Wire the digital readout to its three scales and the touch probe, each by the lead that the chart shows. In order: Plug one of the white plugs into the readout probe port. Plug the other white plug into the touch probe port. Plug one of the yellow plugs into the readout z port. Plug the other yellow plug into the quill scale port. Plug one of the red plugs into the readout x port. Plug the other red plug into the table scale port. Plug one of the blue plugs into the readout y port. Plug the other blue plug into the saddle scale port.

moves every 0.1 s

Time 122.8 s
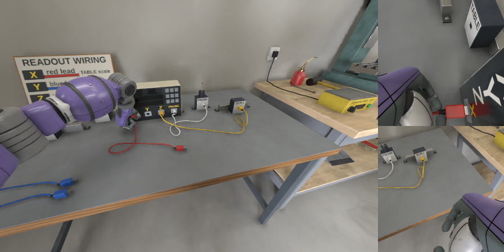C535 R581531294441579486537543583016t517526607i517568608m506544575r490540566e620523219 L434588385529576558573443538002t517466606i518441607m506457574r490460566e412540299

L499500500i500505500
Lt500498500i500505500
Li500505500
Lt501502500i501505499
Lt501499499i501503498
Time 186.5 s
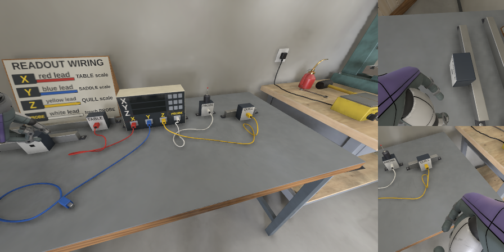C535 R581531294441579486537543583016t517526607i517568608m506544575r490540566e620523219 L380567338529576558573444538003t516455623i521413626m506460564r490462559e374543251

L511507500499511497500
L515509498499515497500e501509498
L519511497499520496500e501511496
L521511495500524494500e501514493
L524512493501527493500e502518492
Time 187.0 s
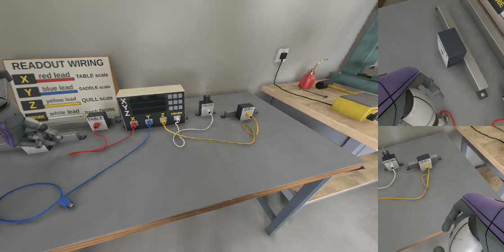C535 R581531294441579486537543583016t517526607i517568608m506544575r490540566e620523219 L390572336551574543577438514003t516455623i521413626m506460564r490462559e374549250

L525512490503529493500e503520491
L524510488506531494500e503521488
L523509484508534494500e504522486
L522507481510535494500e505522484
L518505479513534494500e505521481
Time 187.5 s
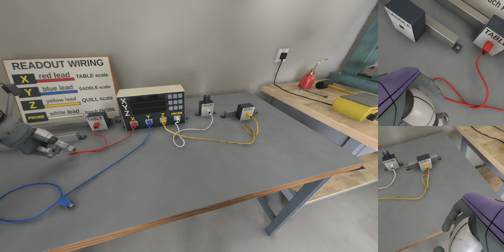C535 R581531294441579486537543583016t517526607i517568608m506544575r490540566e620523219 L403577329575565515566432468003t516455623i521413626m506460564r490462559e376560243

L514504478516532495500e505520478
L511502476519531497500e506520476
L507500475521529499500e507518475
L502500474522527500500e508516473
L499499474523524501500e508513472
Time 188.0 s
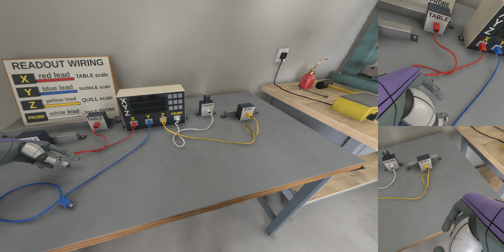C535 R581531294441579486537543583016t517526607i517568608m506544575r490540566e620523219 L409578313579561489525453416003t516455623i521413626m506460564r490462559e380570230

L497499475523520503500e508511472
L495499476522518505500e508509473
L493498478521515506500e507505475
L492497481520513506500e507504477
L493498482518511506500e507503479
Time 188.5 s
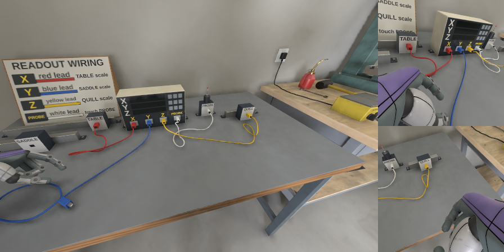C535 R581531294441579486537543583016t517526607i517568608m506544575r490540566e620523219 L405577301570572493497493400003t516455623i521413626m506460564r490462559e384575215

L494498485515508506500e506502482
L494498487513506506500e505500485
L494498490510505505500e504500488
L496498493507503503500e503500492
L498499496504502502500e502500495
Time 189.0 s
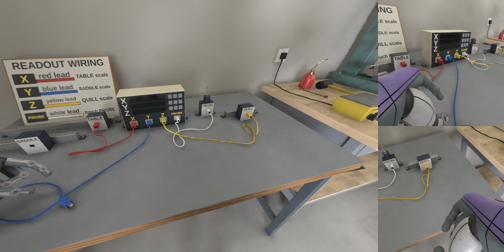C535 R581531294441579486537543583016t517526607i517568608m506544575r490540566e620523219 L402576295562578503486514402003t516455623i521413626m506460564r490462559e387575207

hold
hold
L509502497
L518505494500501500500
L521511492
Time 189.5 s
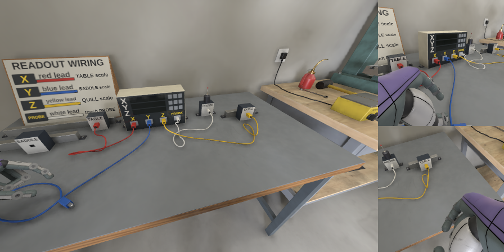C535 R581532294441579486537543583016t517526607i517568608m506544575r490540566e621523219 L406577293561579503484516402003t516455623i521413626m506460564r490462559e389576205

L519517493499501500500
L514521495
L510523497
L506521498
L503519499
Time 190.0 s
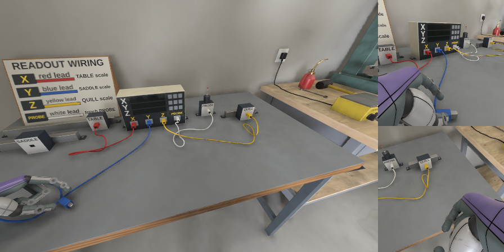C535 R581531294441579486537543583016t517526607i517568608m506544575r490540566e620523219 L413588290561579502483515403003t516455623i521413626m506460564r490462559e395581200

L501515500
L500511500
L500506500
Lt498502500
Lt496504501
Lt494506501
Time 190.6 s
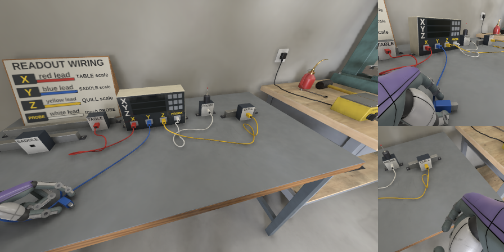C535 R581532294441579486537543583016t517526607i517568608m506544575r490540566e620523219 L413592290561579502484515403001t518453622i521413626m506460564r490462559e397582199

Lt495502501i500508500
Lt496502501i500517500
L500503500t498490495i500516500
Lt498485492i500514499
Lt499481490i500515499
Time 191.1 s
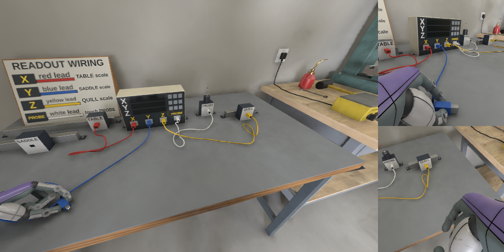C535 R581532294441579486537543583016t517526607i517568608m506544575r490540566e620523219 L413593290561579502483515403000t516449619i522425626m506460564r490462559e397582199

Lt500481489i499516498
Lt502482489
Lt504482489
Lt506483490
Lt507483491
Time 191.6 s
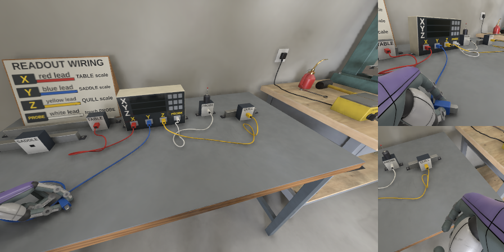C535 R581531294441579486537543583016t517526607i517568608m506544575r490540566e620523219 L413593290561579502483515403000t516447619i522425627m506460564r490462559e397582199

Lt508483491
hold
hold
L506500497
L513499494
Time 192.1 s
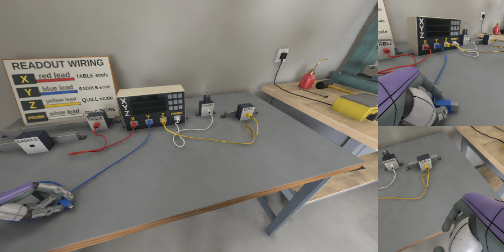C535 R581531294441579486537543583016t517526607i517568608m506544575r490540566e621523219 L415593289561579502483515403000t520446619i522423627m506460564r490462559e397582198

L519497492
L521494492
L518488493
L511481495
L503475499
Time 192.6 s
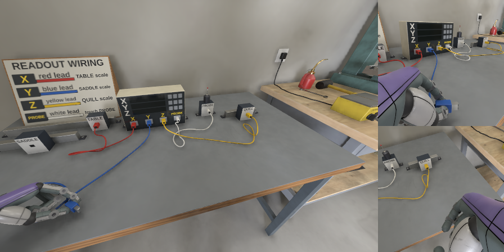C535 R581531294441579486537543583016t517526607i517568608m506544575r490540566e620523219 L423586286561579502484515402000t520447620i522423627m506460564r490462559e399582195

L496473502
L491474506
L487476510
L484480513
L482484515
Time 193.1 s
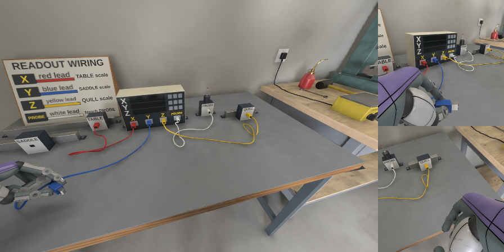C535 R581531294441579486537543583016t517526607i517568608m506544575r490540566e620523219 L417573291561579502483515402000t520447620i522423627m506460564r490462559e390577202

L483489514
L486492512
L492496507
hold
L500500500
hold
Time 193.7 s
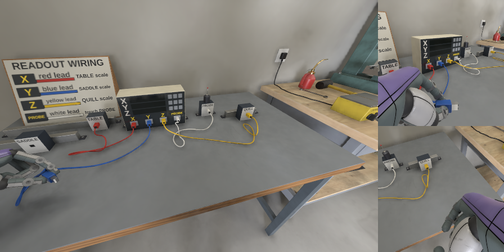C535 R581531294441579486537543583016t517526607i517568608m506544575r490540566e620523219 L412570295561579502483515402000t520447620i522423627m506460564r490462559e386574208

L499500500500500499500
L498498501499500496500
L498497502497500492500
L497495502495500489500
L496494502494500487500
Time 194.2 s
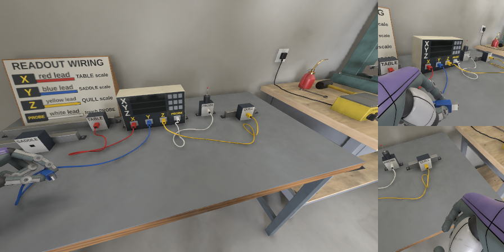C535 R581531294441579486537543583016t517526607i517568608m506544575r490540566e620523219 L411569296569572498485512402000t520447620i522423627m506460564r490462559e385574209

L496494502494500485500
L496494502494500484500
L496493502493500484500
L496494502493500484500
L496494502493500483500
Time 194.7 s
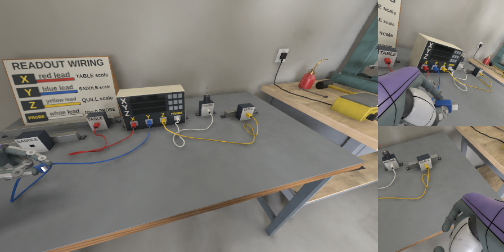C535 R581531294441579486537543583016t517526607i517568608m506544575r490540566e620523219 L410564296587548491487504401000t520447620i522423627m506460564r490462559e384574213

L496494502493500484500
L497494502493500484500
L497494502494500484500
L497494502493500483500
L497494502493500484500
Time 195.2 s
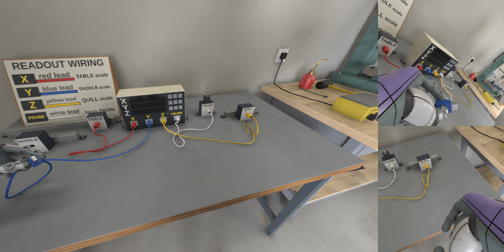C535 R581531294441579486537543583016t517526607i517568608m506544575r490540566e620523219 L408560297598517486487495401000t520447620i522423627m506460564r490462559e385575215

L497494502493500484500
L497494501493500484500
L497495501494500484500
L498494501494500484500e503503498
L498495502494500486500e503503498
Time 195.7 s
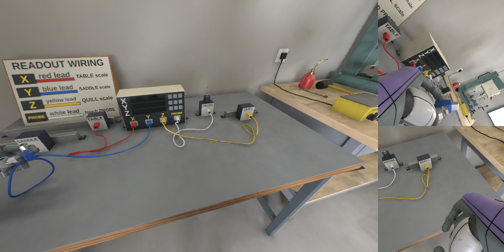C535 R581532294441579486537543583016t517526607i517568608m506544575r490540566e620523219 L407555298598486486484487402000t520447620i522423627m506460564r490462559e387578215

L499496501495500489500e506508501
L500498500497500494500e505508502
L500499500
hold
hold
hold
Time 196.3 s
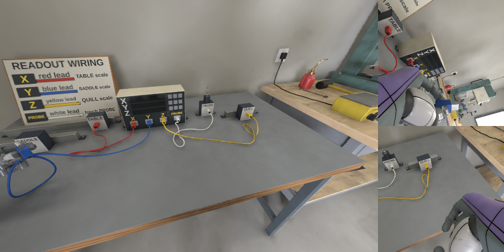C535 R581531294441579486537543583016t517526607i517568608m506544575r490540566e620523219 L406554299596475487483484403000t520447620i522423627m506460564r490462559e388580216

L502498503497501498500
L504496506494503495500e500502507
L505495508491505493500e501504511
L505494509489505492500e499501510
L506493510488505492500e499501510
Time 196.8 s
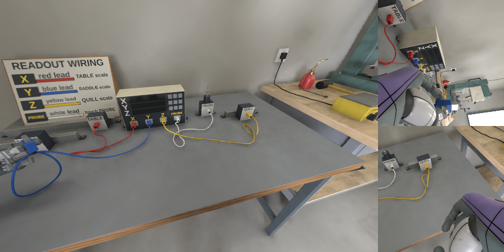C535 R581531294441579486537543583016t517526607i517568608m506544575r490540566e620523219 L408551302592464485475473407000t520447620i522423627m506460564r490462559e388581219

L507492510487506492500e501504512
L507492510487506491500e502505513
L507492511487506491500e503504512
L507492511486506491500e501501510
L507493510486506491500e501502509
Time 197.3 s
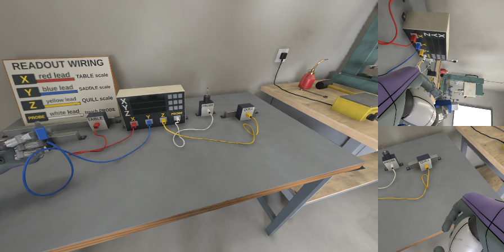C535 R581532294441579486537543583016t517526607i517568608m506544575r490540566e620523219 L412546308583446487459457420000t520447620i522423627m506460564r490462559e389582226

L507492510487505491500e503505511
L507492510487505491500e505506512
L508492510487506491500e506506512
L507493509487506491500e506507512
L506493508489505492500e506507511
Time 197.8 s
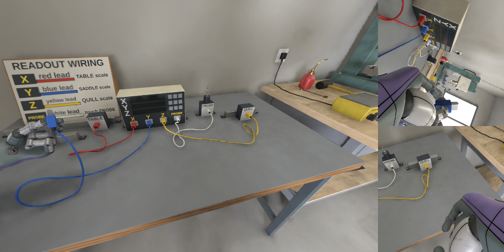C535 R581532294441579486537543583016t517526607i517568608m506544575r490540566e620523219 L415541313571430494442447438000t520447620i522423627m506460564r490462559e391585232

L505494507491504494500e503503508
L503496504495502497500
L501499501498501499500
hold
hold
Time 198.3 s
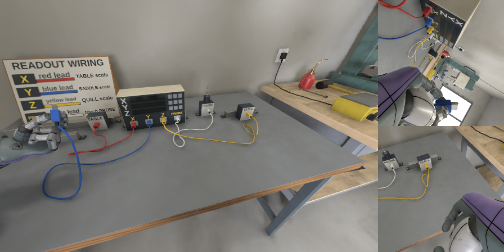C535 R581531294441579486537543583016t517526607i517568608m506544575r490540566e620523219 L417539315567425497437445445000t520447620i522423627m506460564r490462559e392586234

hold
hold
hold
hold
L495499499499498502500
L490498497498496505500
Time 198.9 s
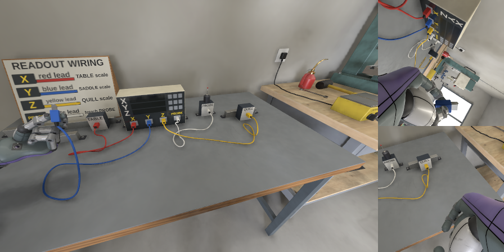C535 R581531294441579486537543583016t517526607i517568608m506544575r490540566e620523219 L416539315567426498437445445000t520447620i522423627m506460564r490462559e391586234

L486497496496495508500
L483499495495494510500
L479500495494493511500
L475503495492491512500
L472506495491491512500
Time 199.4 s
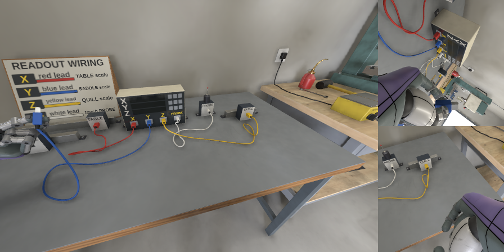C535 R581531294440579486537543583016t517526607i517568608m506544575r490540566e620523219 L406540313579441515458428445000t520446620i522423627m506460564r490462559e385578227

L472508495491491512500
L473510496490491512500
L472512497489491512500
L472514498489491511500
L472516499488491510500
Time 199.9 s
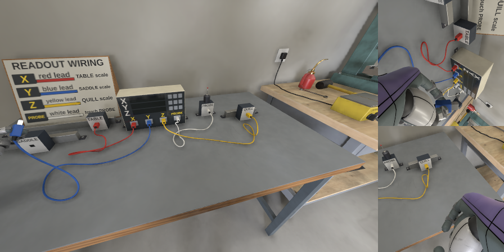C535 R581531294440579486537543583016t517526607i517568608m506544575r490540566e620523219 L390547312585465539484412455000t520446620i522423627m506460564r490462559e380570221

L474517500488491509500
L473519501488491509500
L475519502487491509500
L476520504486491508500
L477521505486490507500
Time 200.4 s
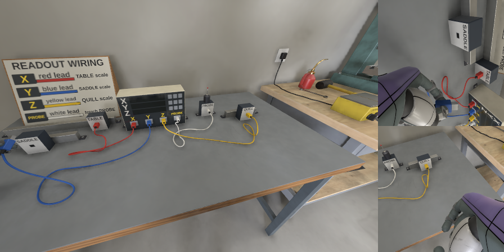C535 R581531294441579486537543583016t517526607i517568608m506544575r490540566e620523219 L376558314581491558506403477000t520446620i522423627m506460564r490462559e377562219

L478521506486491507500
L479521507486491506500
L482520509486491505500
L484519511485490505500
L485519512485490504500
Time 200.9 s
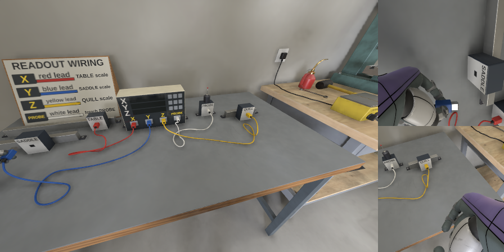C535 R581531294441579486537543583016t517526607i517568608m506544575r490540566e621523219 L365570318571514569517402503000t520446620i522423627m506460564r490462559e374554223

L488517512486492503500
L490515512488493503500
L492514515492495502500
L493514515496497501500
L496508510
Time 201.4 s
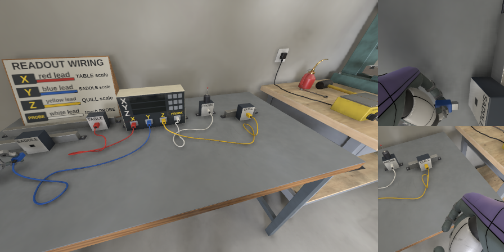C535 R581531294441579486537543583016t517526607i517568608m506544575r490540566e620523219 L359580326560533573520405526000t521446620i522423627m506460564r490462559e372547232

hold
L500500500500500500500
hold
L500500501
L499500504500502500500
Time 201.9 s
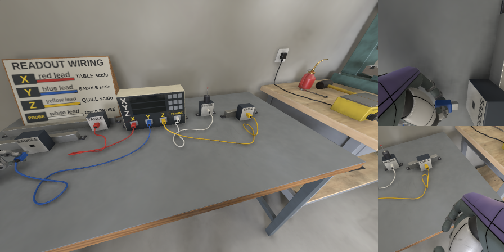C535 R581531294441579486537543583016t517526607i517568608m506544575r490540566e620523219 L358581327560533573520406526000t521446620i522423627m506460564r490462559e372547233

L498500507499503501500
L497500509499502501500
L497500509
L497500509500501500500
L498499509
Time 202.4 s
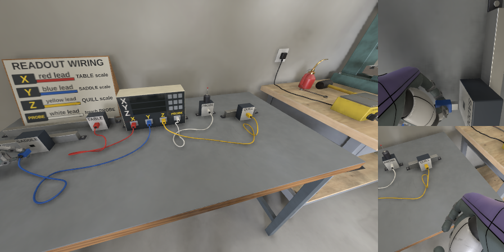C535 R581531294441579486537543583016t517526607i517568608m506544575r490540566e620523219 L357581332563534570521406526000t521446620i522423627m506460564r490462559e371543239

L498499508500500501500
L498500507
L498500506
L498500505
L499500504
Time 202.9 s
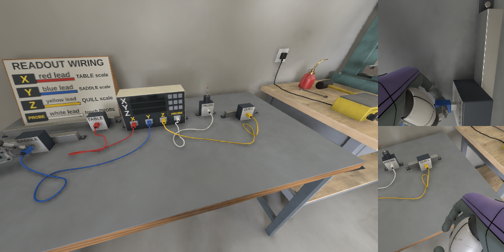C535 R581531294441579486537543583016t517526607i517568608m506544575r490540566e620523219 L356581335562535570522406527000t520446619i521423627m506460564r490462559e372540243

hold
hold
L500499504
L500499506
L500499508
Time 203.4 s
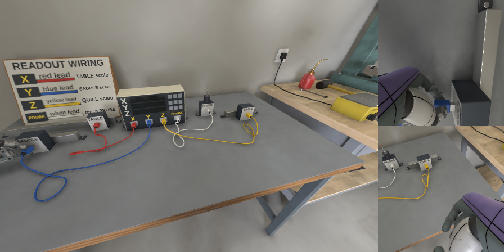C535 R581531294441579486537543583016t517526607i517568608m506544575r490540566e620523219 L356581336562535570522406527000t519445619i521423627m506460564r490462559e372539245

L500499508
L501500506
L501499505
L501499503
L501500501
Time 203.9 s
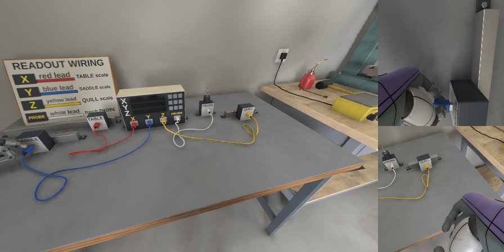C535 R581531294441579486537543583016t517526607i517568608m506544575r490540566e620523220 L356581337562535570522406527000t518445619i521422627m506460564r490462559e372538246

hold
hold
Lt497511505i500496500
Lt495526507i500483499
Lt493538508i500478498
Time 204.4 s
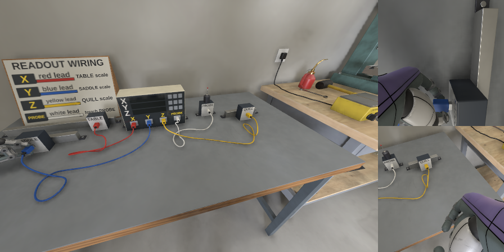C535 R581531294441579486537543583016t517526607i517568608m506544575r490540566e621523219 L356581337562534570522406526010t515461624i521412627m506460564r490462559e372538245

Lt496521504i500485498
Lt500499499i500501499
Lt502487498
Lt502489498i500507500
hold
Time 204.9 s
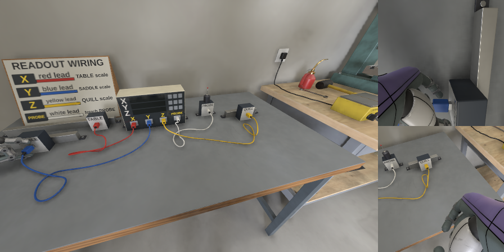C535 R581531294441579486537543583016t517526607i517568608m506544575r490540566e620523219 L356581337562534570522406526016t514465625i521408626m506460564r490462559e372538245

hold
hold
L497500497
L493500494
L489500491
L489500491
